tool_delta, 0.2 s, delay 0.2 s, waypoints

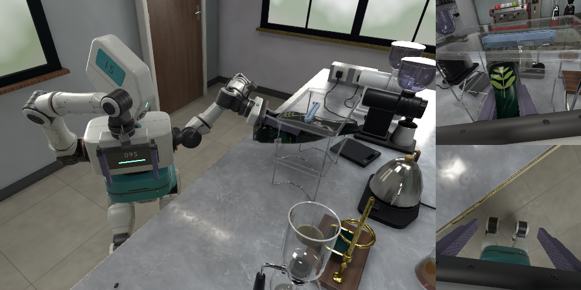R -260 591 678, 0 100 0, -98 0 -21, 128. L 266 503 834, 92 32 -23, -24 0 -97, 26. Camera 686, 0 56 83, 100 0 0

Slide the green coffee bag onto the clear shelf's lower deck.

R500501499500500500500 L510504546513499496495
